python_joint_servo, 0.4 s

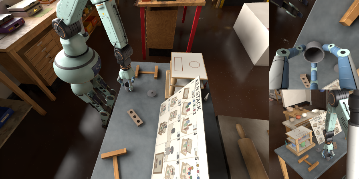R joints 22 36 124 5 16 -28, 356 -149 45, -1 0 -100, 100 3 -1, 54, tips 0 -34 147, 30 17 147, -31 18 147. Torso joints 312. Base. Camera 559 -726 705, -18 62 -76, 98 18 -9
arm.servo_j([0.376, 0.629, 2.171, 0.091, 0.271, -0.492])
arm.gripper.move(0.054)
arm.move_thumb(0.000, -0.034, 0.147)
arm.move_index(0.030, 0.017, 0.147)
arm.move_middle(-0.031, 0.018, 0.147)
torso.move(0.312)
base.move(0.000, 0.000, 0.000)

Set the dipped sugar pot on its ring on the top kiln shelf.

arm.servo_j([0.374, 0.617, 2.174, 0.088, 0.280, -0.487])
arm.gripper.move(0.037)
arm.move_thumb(0.000, -0.024, 0.144)
arm.move_index(0.016, 0.009, 0.142)
arm.move_middle(-0.017, 0.010, 0.143)
